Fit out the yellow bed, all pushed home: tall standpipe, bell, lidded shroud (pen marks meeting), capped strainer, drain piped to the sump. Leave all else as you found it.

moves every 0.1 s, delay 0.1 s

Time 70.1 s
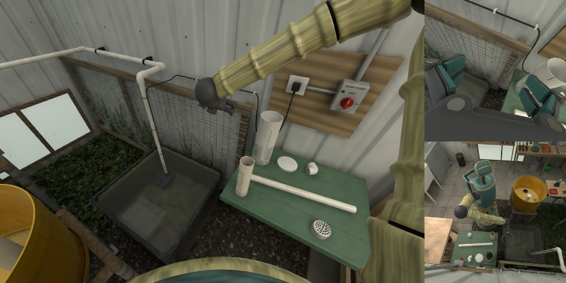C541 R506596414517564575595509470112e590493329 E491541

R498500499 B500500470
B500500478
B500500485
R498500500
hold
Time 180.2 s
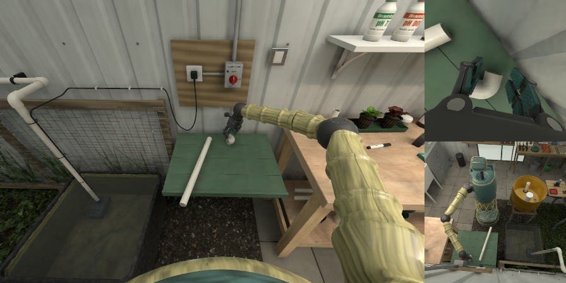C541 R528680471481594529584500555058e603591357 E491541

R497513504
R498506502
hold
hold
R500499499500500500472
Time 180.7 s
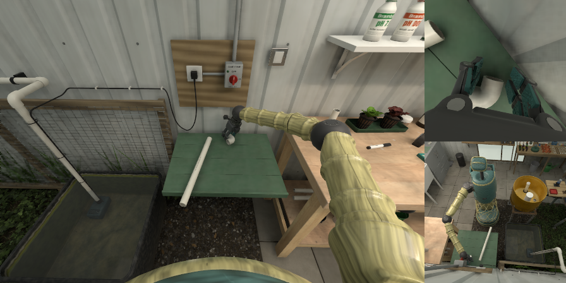C541 R527684472481594529584499555058e600594359 E491541

R500500500
hold
hold
hold
hold
R500493498
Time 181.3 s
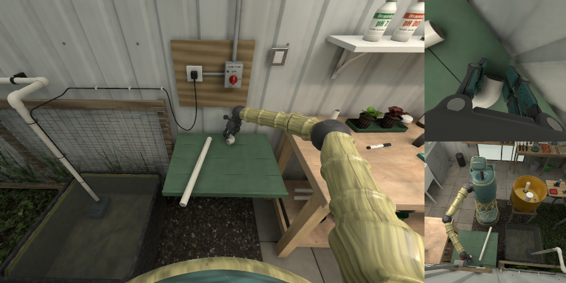C541 R527684472481594529584499555041e600594359 E491541

R501486495e509495497
R499475494502498501500e515492495
R494469493504496504500
R483467494507493507500
R471469495510490510500
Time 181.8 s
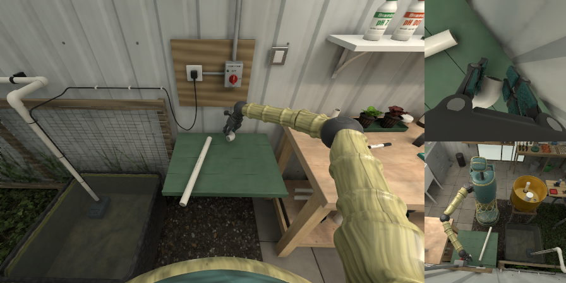C541 R526673470477592533581500558041e606589357 E491541

R462469495512489514500e516505491
R456469494513488517500e514513491
R453469490512489520500e512516492
R450470485510491522500e510520492
R449471480506495524500e507523493
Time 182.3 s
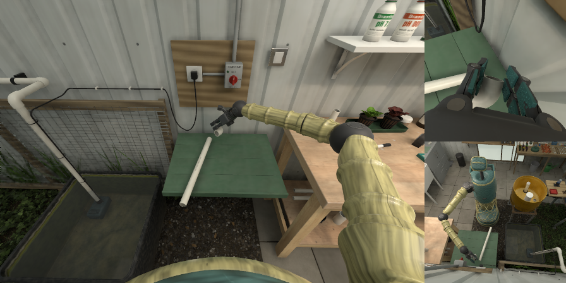C541 R503656466445572543567507574041e613592353 E491541

R450473476502497525500e504527493
R454477472498499525500e503528493
R458481471495501525500e502528493
R462484471492503524500e501526493
R465487470489504523500e499524494
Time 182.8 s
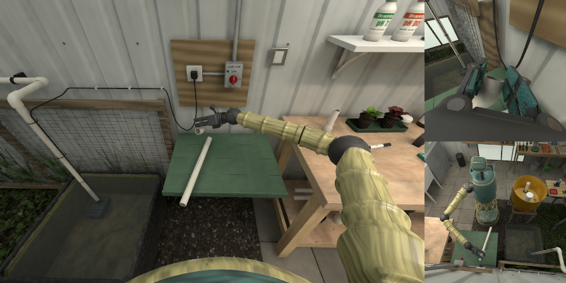C541 R479644452419541542557536574041e615604350 E491541

R469490470487505522500
R471492471486505521500
R472494470485505520500
R472494467485506519500
R471495464485507518500
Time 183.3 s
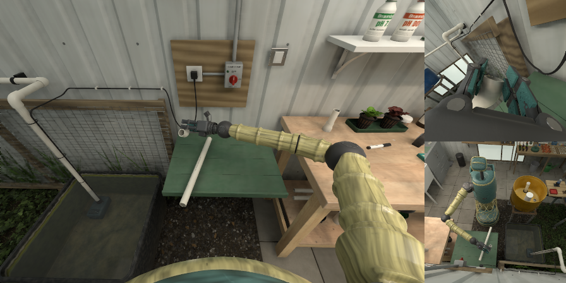C541 R464639438412520543543570557041e615610348 E491541

R471498461485507516500e487465514
R471503457485507512500e482475513
R472507453486508508500e479479513
R475512451490508502500e475476514
R478518451493508495500e470472515
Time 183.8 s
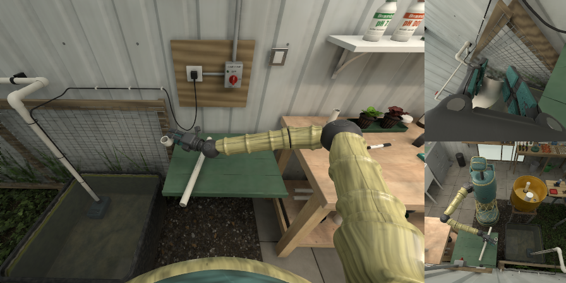C541 R448639415415509552527592529041e606592356 E491541

R483523452496507487500e464462516
R489528454498506481500
R495529456499505477500
R499529459499504475500
R504527459498505474500
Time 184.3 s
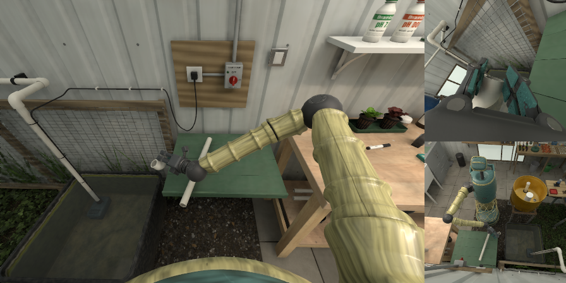C541 R441655387429535561556581518041e586573364 E491541

R507525459497506475500
R510522459495507475500
R513521458493508475500
R515519458492508476500e444472494
R517517458491509477500e450480493
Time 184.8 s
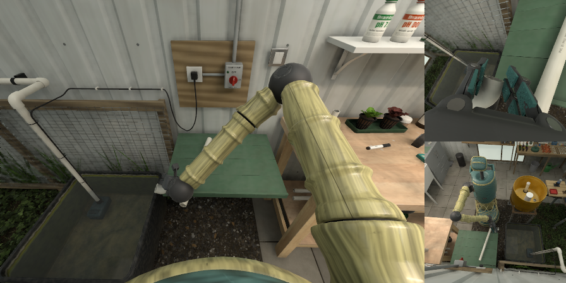C541 R448668364460566564587548504041e555551366 E491541

R519514459490510478500
R520513459490510479500
R519512462490509481500
R518512468491509484500e473503496
R514515481492507488500
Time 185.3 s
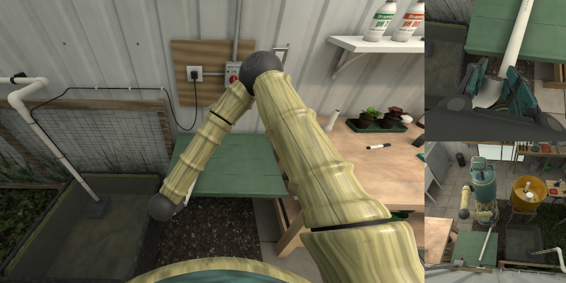C541 R460675343500584554598510483041e531542362 E491541

R510519494495505493500
R505518502497503497500
R502514506499501499500
R500508505
hold
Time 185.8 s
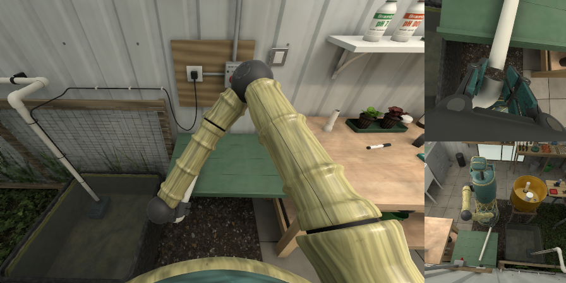C541 R464683341513587548597499476041e526548362 E491541

hold
hold
R498499501499500500500
R497499502
R499499506
R501499509
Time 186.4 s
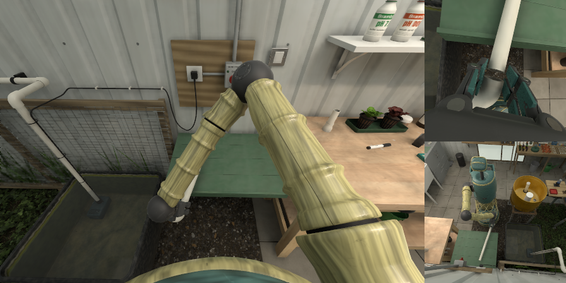C541 R464684342513587547597499476041e527548362 E491541

R502499510
R502500508
R502498506
R501495503499500501500
R501494502495500502500
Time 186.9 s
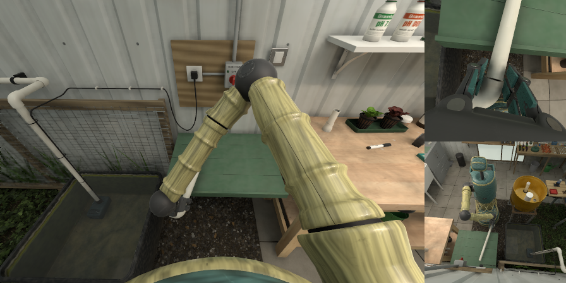C541 R464684346513587547597499476041e529547362 E491541

R501494503490500503500
R501495505488500503500e533499504
R501496505488500503500
R500497503493500502500
R500498501
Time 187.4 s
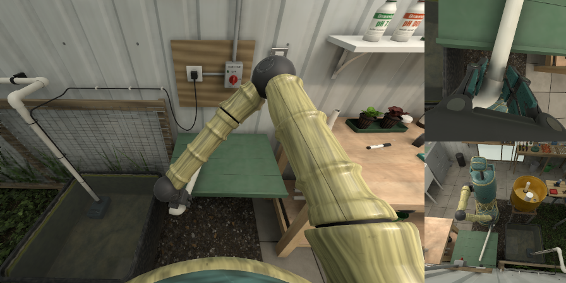C541 R465681349509594532597499476041e542545364 E491541

hold
hold
hold
hold
R500500500
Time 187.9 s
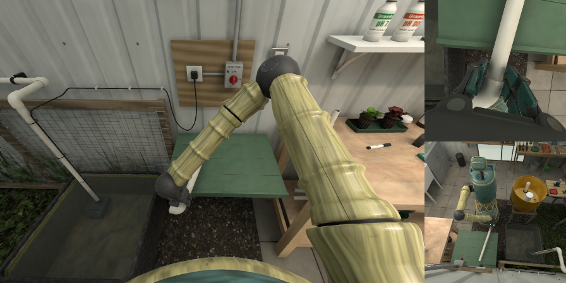C541 R465680349508595531597500476041e544545364 E491541

hold
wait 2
R502500506
R504500514499500500500
R505500521
R506499526
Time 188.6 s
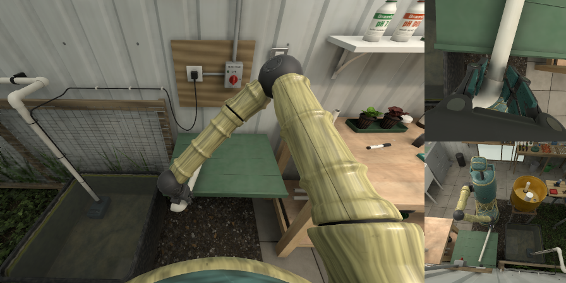C541 R466681353508595530597499476041e546545364 E491541

R507499528
R507499527
R506500525
R505500524e512503501
R504500518e510504501
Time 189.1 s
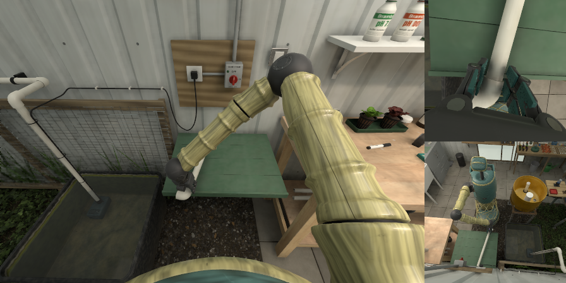C541 R470681368508595530597499476041e552544364 E491541

R504499513e506501500
R502499507501500500500e501498499
R501499505
hold
hold
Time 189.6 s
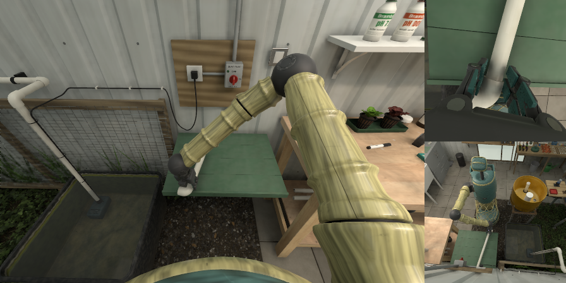C541 R471680372508595530597499477041e555544364 E491541

R501503501502501500500
R500506500503501500540
R500505500502500499540
R500501500501500499540
R500500500500500500540
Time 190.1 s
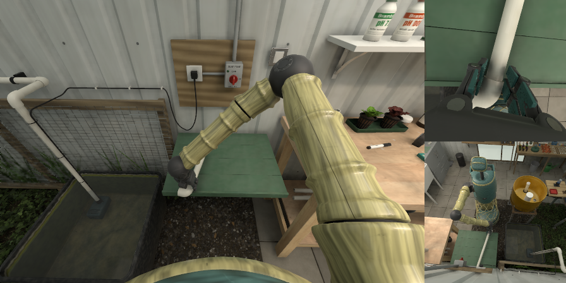C541 R471682371508594532597499476041e553545364 E491541

R500500500500500500540
R500500500500500500540
R500500499500500500536
hold
hold
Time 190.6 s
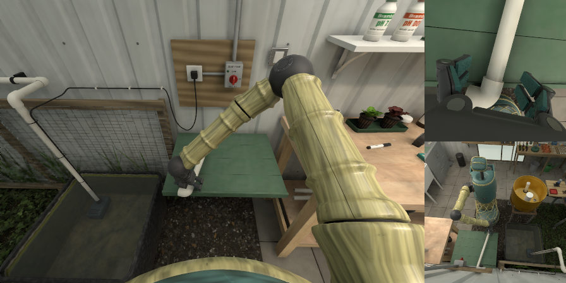C541 R471682372508595532597499476101e553545364 E491541

hold
R499500500500501500500
R499500499500504500500
R498500499500509500500
R495501498500517499500
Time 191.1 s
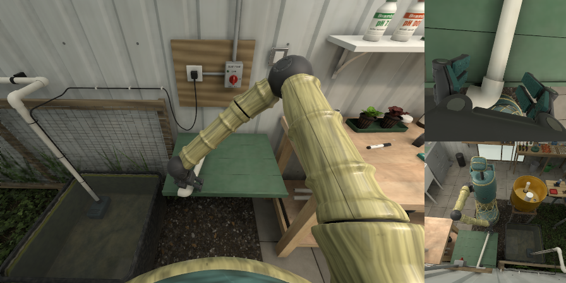C541 R471682371510595531596499472100e553546364 E491541

R493502497500525499500
R490502495500532499500
R489502494500537499500e482517503
R489502494500539499500
R490503494500540499500
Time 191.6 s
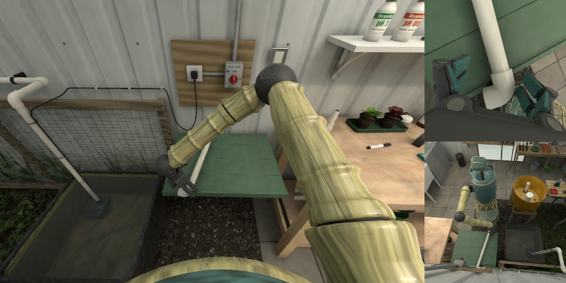C541 R466683369526594520565498424100e545551366 E491541

R490502495500537499500
R491502496500533499500
R494501499500525499500
R496501502500516500500
R499501507500508500500
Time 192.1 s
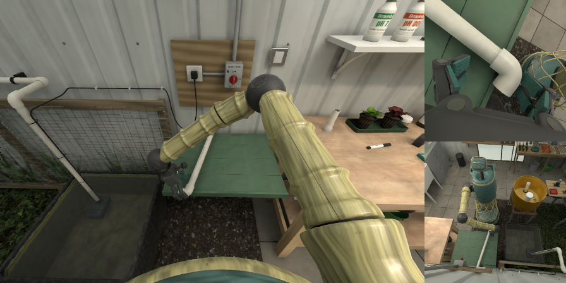C541 R462684367534594501511497401100e539559366 E491541

R503501512500503500500
R504500516500501500500
R505500520
R506501521
R506500521
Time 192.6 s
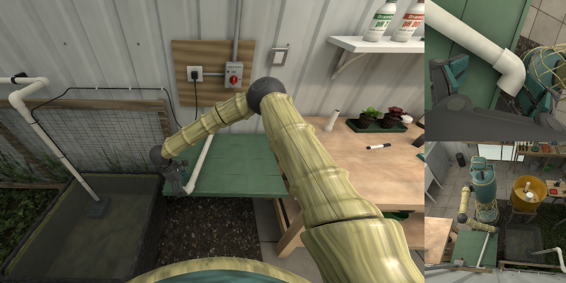C541 R462685372534594497504495400104e540561367 E491541

R506499520
hold
R507500519
R507500519502497500504
R506500519
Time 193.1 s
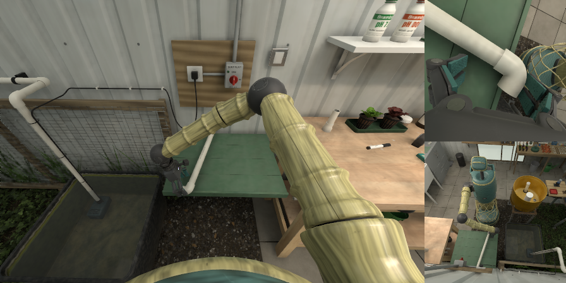C541 R463685373534594496502495400106e541561368 E491541

R504500516
R502500510
R501500503502495500500
R500499496502494500500
R501498494501491500500
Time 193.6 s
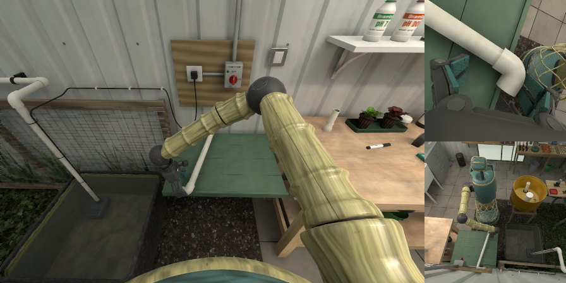C541 R462685371534594498505496400102e540561367 E491541

R502499496500486500500
R504498499500479501500
R507498502500471501500
R509498504500466501500
R510497505500464501500
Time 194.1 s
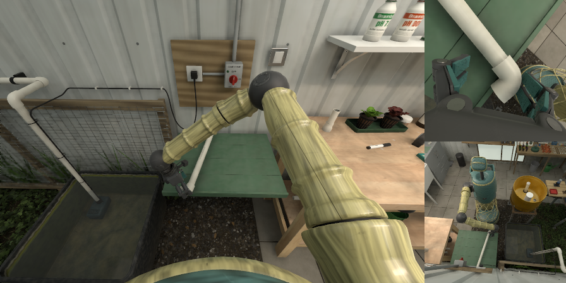C541 R464684370531594512543497410100e541556366 E491541

R511497506500463501500
R511498506500462501500
R510498505500465501500
R508498503500470501500
R506498503501477501500
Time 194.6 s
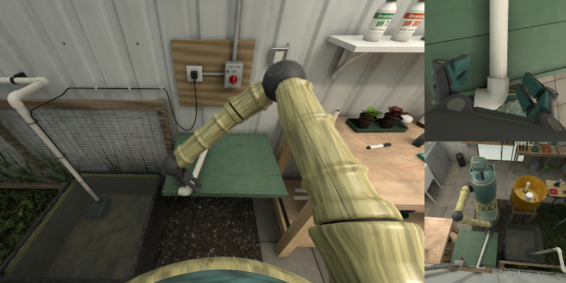C541 R470683373515595529590498457100e550549365 E491541

R503499502500485501500e512497499
R502499501500492500500
hold
hold
hold
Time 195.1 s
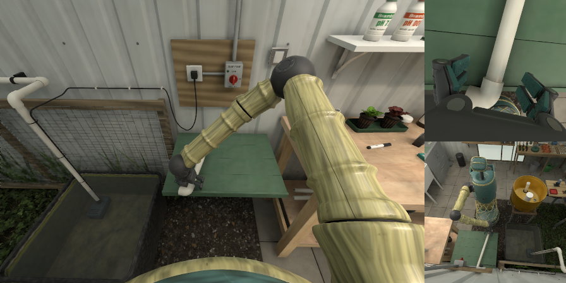C541 R471682374508594532597499477100e555546364 E491541

R500500500500500500460
R500500500500500500460
R500500500500500500460
R499500500500500500460
R500500500500501500473
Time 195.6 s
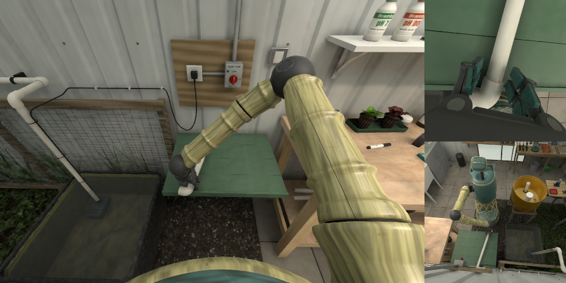C541 R471682374508594532597499477053e555546365 E491541

hold
R500500500500500500500
hold
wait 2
R502495499499500502500
R505489497499499505500
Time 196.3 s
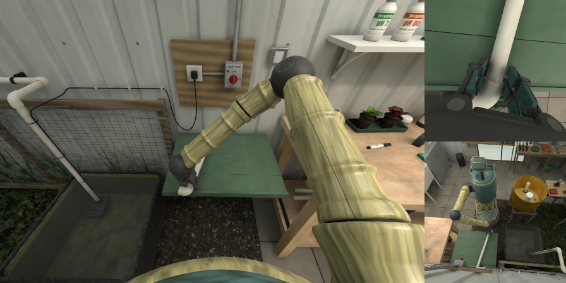C541 R471682374508595531597500476041e555546364 E491541

R510480496498498511500
R514473495497498516500
R518471494497498519500e575498487
R520471495497498521500
R520474496497499522500
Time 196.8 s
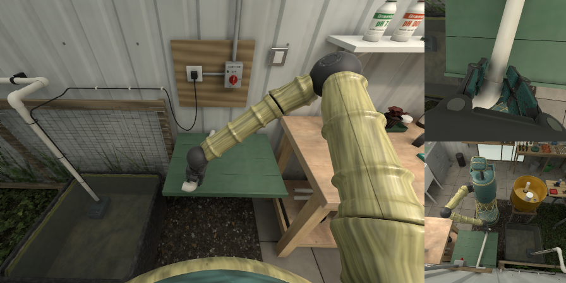C541 R478670371482595527595524479041e580543361 E491541

R520477497498499522500
R521479499498499522500
R521480500498500523500e573525465
R521481500498501523500e566527463
R521483500498501522500e557524463
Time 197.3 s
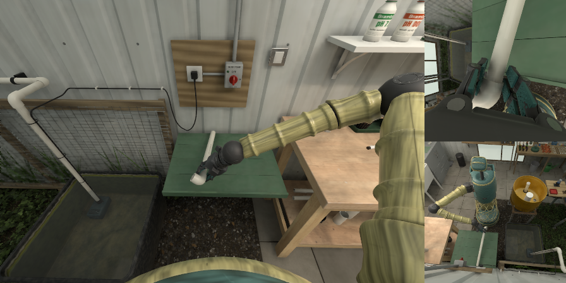C541 R490658371445580523577559478041e621550346 E491541

R520483502497501522500e549519464
R519484502497501522500e540511467
R518486502497501521500e525500475
R514487501497501519500
R506490495497498516500
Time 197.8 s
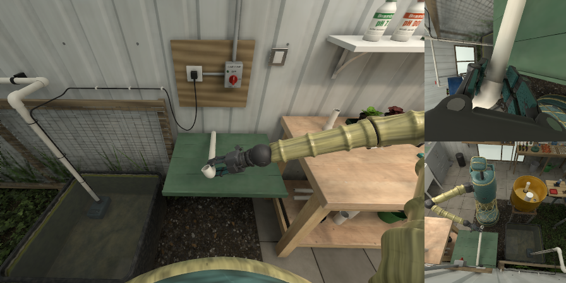C541 R501649371418554521548583472041e645557328 E491541

R496492486497495514500
R485493475496490513500
R477495465496486514500
R472496460494484513500
R470498456493483513500e463497531
